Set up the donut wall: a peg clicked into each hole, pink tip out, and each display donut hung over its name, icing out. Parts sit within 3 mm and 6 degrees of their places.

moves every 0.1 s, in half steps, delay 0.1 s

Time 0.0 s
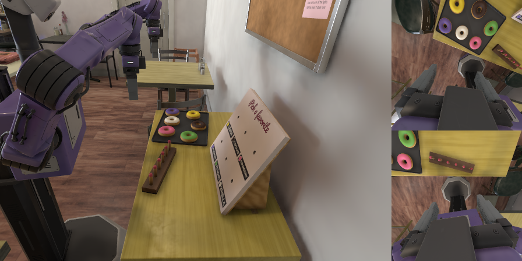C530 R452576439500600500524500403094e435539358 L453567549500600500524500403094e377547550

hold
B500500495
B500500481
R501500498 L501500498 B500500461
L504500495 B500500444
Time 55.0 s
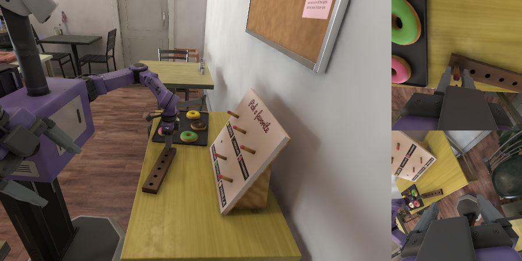C530 R444575332538588530476540412094e376594298 L478653476500600500493500400029e433590546

L500500500500500500472
hold
hold
hold
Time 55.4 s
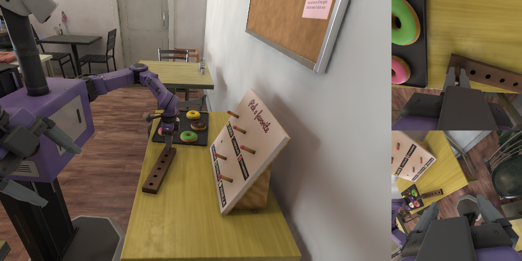C530 R444575332538588530476540412094e376594298 L478653475500600500493500400013e433590546

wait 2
L500476500
L502450501501500498500
L506430500501500487500e492478503
L513430499501498477500
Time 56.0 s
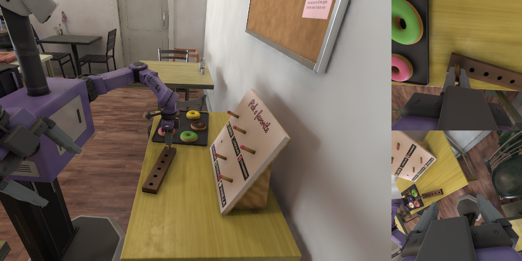C530 R444575332538588530476540412094e376594298 L479648476501600500493500400013e433589546

L527446496501496466500
L541462495499496459500
L552476493499496454500
L558482491499496454500
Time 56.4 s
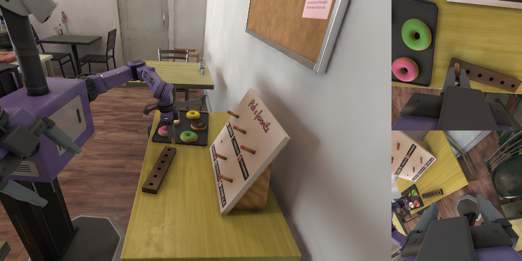C530 R444575332538588530476540412094e376594298 L483639475520598500495502400013e431586547

L560486490500496452500
L560488490499496454500e501514503
L560488490500496452500e504520500
L559488492499496454500
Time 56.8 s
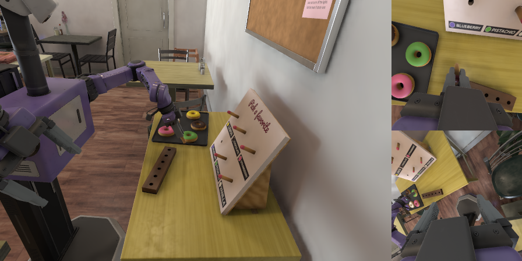C530 R444575332538588530476540412094e376594298 L494637473546589501498502400013e431586548

L560486490500496452500
L560486490500496452500
L560486490500496452500
L558486491499496454500
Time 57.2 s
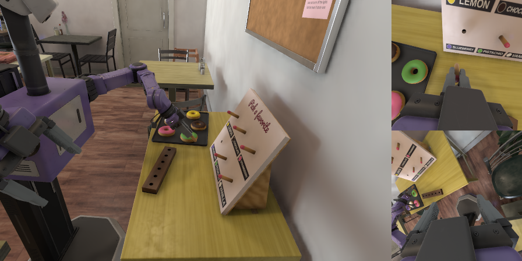C530 R444575332538588530476540412094e376594298 L505634471570571503501502400013e433590547

L557486493499496454500
L555488492498496456500
L552492493498498462500e513526488
L550498494499498470500
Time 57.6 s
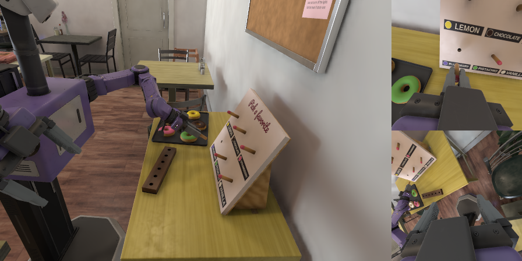C530 R444575332538588530476540412094e376594298 L515632470586551504504501400013e435593544

L541504499500498478500
L530506499499500487500
L519506501500500494500
hold
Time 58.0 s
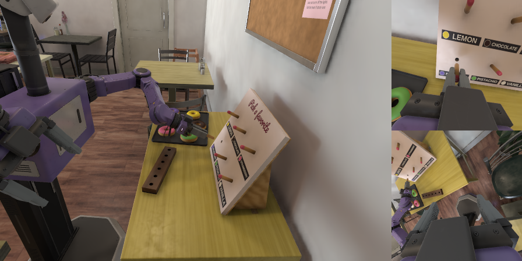C530 R444575332538588530476540412094e376594298 L521633470590543504505500400013e437595543

L502502501
hold
hold
L514506502498500499500
L527514502
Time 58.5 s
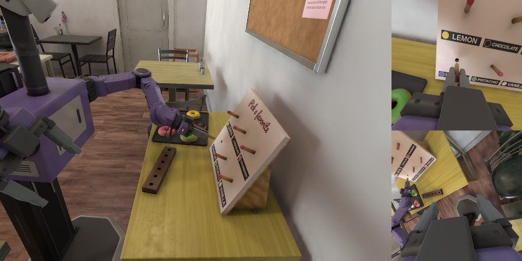C530 R444575332538588530476540412094e376594298 L521633470590543505505501400013e437595543

L538520502
L538518502
L532514502
L525512502
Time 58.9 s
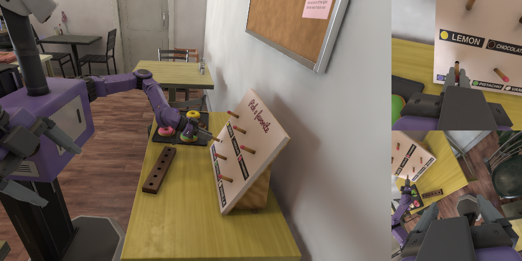C530 R444575332538588530476540412094e376594298 L527636470590542504505500400013e438596541

L522512500
L523510501
L523512501
L527514502
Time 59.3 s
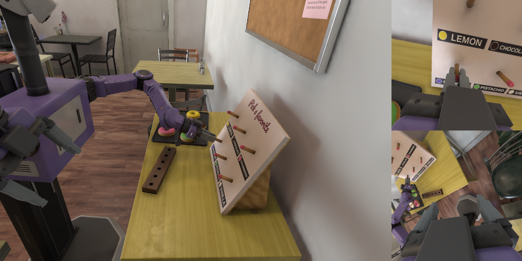C530 R443575332538588530476540412094e376594298 L531637470590542504505500400013e440597539

L532518502
L533520503
L539522505500500500500
L543526505
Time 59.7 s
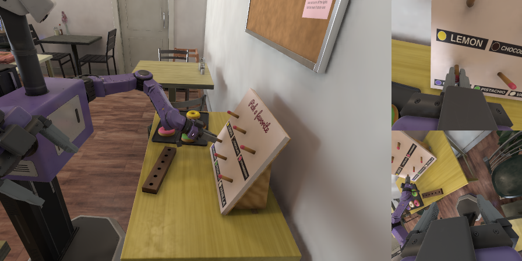C530 R442574332538588530476541412094e376594298 L532638470591542504505500400013e441597538

L543526505
hold
hold
hold
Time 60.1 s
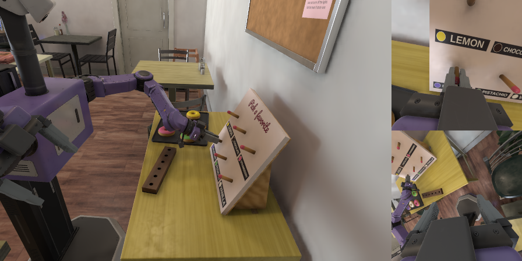C530 R442574332538587530476541412094e376594298 L534639470591541504505500400012e442597537

hold
L512512503
L499506502499500502522
L496504500
hold
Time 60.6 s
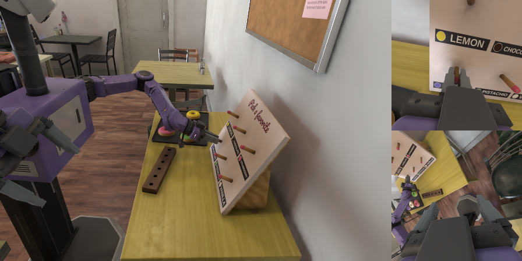C530 R444575332538588530476540412094e376594298 L535640470591542504505500400034e441597537

L494496500
R496498500 L488494502
L469486503e487504516
L444476505500498504522
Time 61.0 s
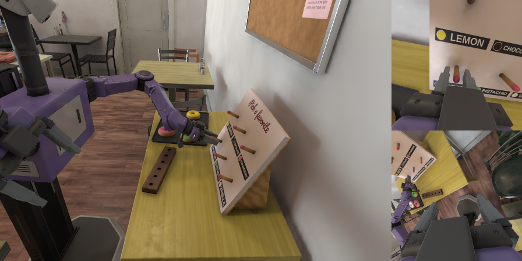C530 R443575332538588530476540412094e376594298 L533639470591542504505500400034e441597538

L423476529498496516500
L416482559496494526523
L424496592495494535500
L434506616494494536528
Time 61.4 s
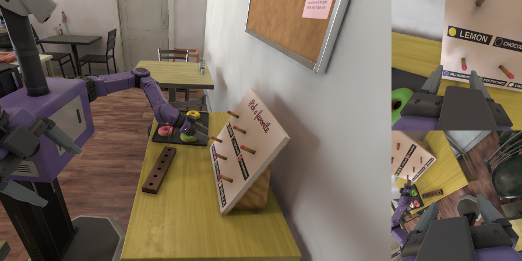C530 R444575332538588530476540412094e376594298 L521636476586550506507499400066e435595544

R500500500 L441514629494494536500
L441514634494494536500
L441514634494494536500
L441514634494494536500
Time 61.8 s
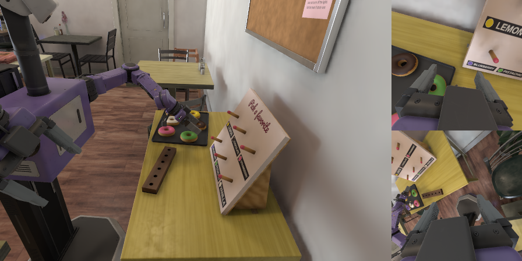C530 R444575332538588530476540412094e376594298 L511638498574567506510498401094e419593557

L441514634494494536500
L441516634495494539500
L442514634495494539500
L442514634495494539500
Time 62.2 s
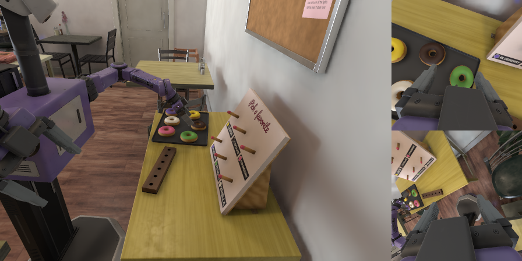C530 R444575332538588530476540412094e376594298 L501640520558581506514497401094e402594564

L442512634493492538500
L440512633493492538500
L440512633495494539500
L440512633495494539500
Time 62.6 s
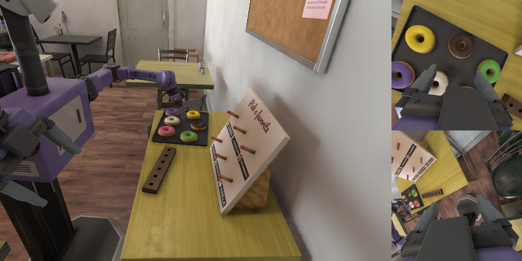C530 R444575332538588530476540412094e376594298 L491642542539592505519497402094e391596566

L439512635495494539500
L440510633495492539500
L439512630495492539500
L443518624496494537500
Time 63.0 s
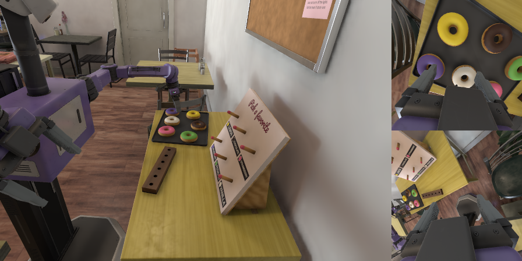C530 R444575332538588530476540412094e376594298 L481644564517598503523498403094e388597566

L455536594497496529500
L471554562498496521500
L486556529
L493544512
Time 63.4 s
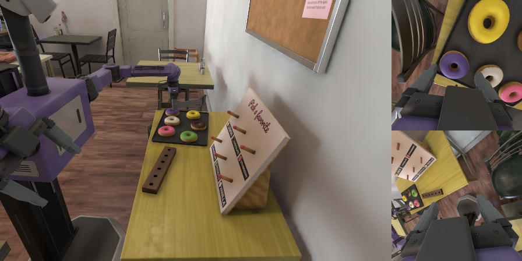C530 R444575332538588530476540412094e376594298 L474650579501600500525500403094e390597566

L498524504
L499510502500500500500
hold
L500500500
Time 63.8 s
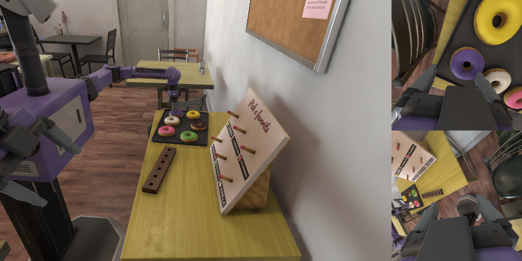C530 R444575332538588530476540412094e376594298 L474655580500600500526500403094e391597566

hold
hold
L510500491500490500500
L519498484500482500500
L529498477500474500500
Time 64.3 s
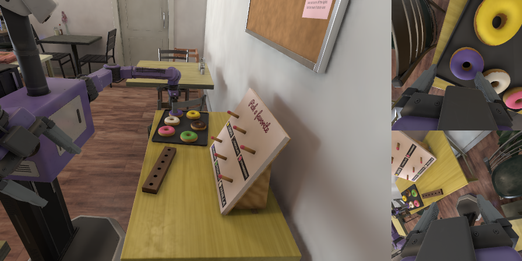C530 R444575332538588530476540412094e376594298 L475655579500600500530500405094e392597566

L529498477500474500500
L523500481500478500500
L516500487500484500500
hold
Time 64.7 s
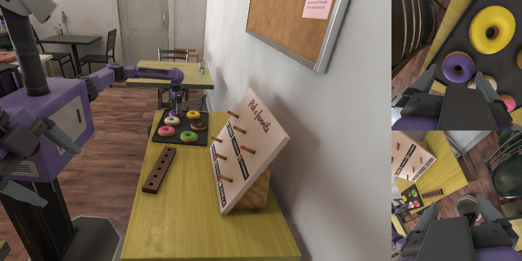C530 R444575332538588530476540412094e376594298 L479654576500600500542500409094e395596566

hold
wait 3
L500502500
L500506500
L500510500
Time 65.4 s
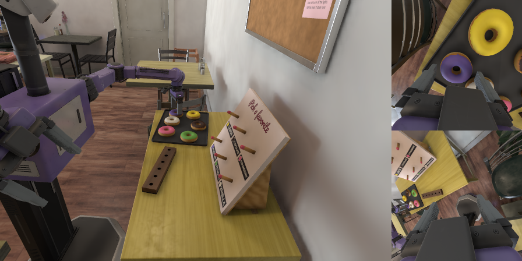C530 R444575332538588530476540412094e376594298 L480655576500600500544500410094e396596565

L500512500
L500514500
L501514498
L501514498
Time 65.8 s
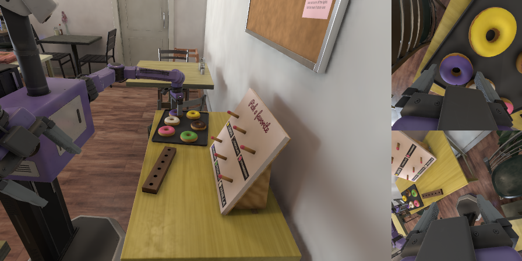C530 R444575332538588530476540412094e376594298 L480657576500600500544500410094e397596565

L500514500
L500514500
L500514500
L498512499
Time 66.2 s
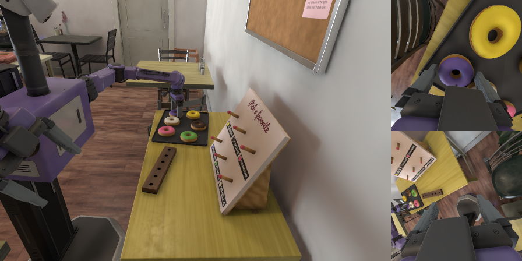C530 R444575332538588530476540412094e376594298 L480659575500600500544500410094e397596565

L498512499
L500510500
hold
hold
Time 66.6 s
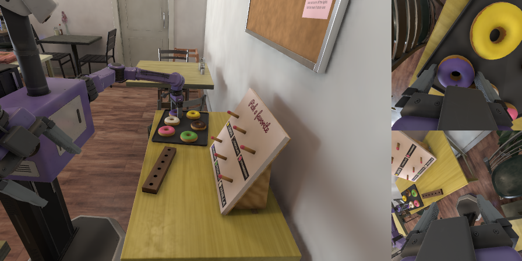C530 R444575332538588530476540412094e376594298 L480661575500600500544500410094e397596565

hold
L500500500500498500497
hold
L500500500500500500497
L500500500500500500497
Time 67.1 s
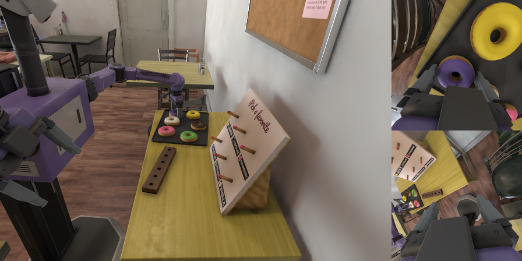C530 R444575332538588530476540412094e376594298 L480661575500600500544500410091e397596565

L500500500500500500497
L498500499500500500497
L498500499500500500497
hold
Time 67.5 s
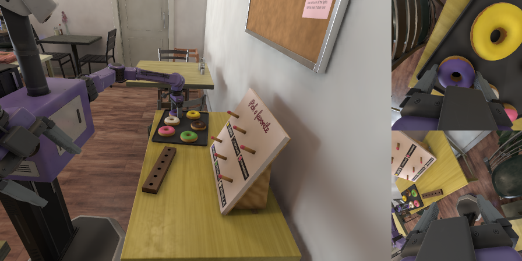C530 R444575332538588530476540412094e376594298 L480661575500600500544500410086e397596565

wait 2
L500468500501500498500
L504436495500502496500
L512414470503504486500
L524416436505508476500
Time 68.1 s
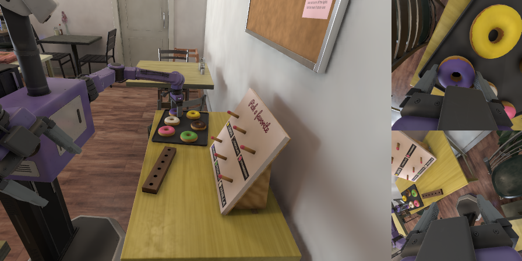C530 R444575332538588530476540412094e376594298 L480658575501600501544500410086e396596565

L533436401508510469500
L540456380509512463500
L544472369509514461500
L544478365510514459500
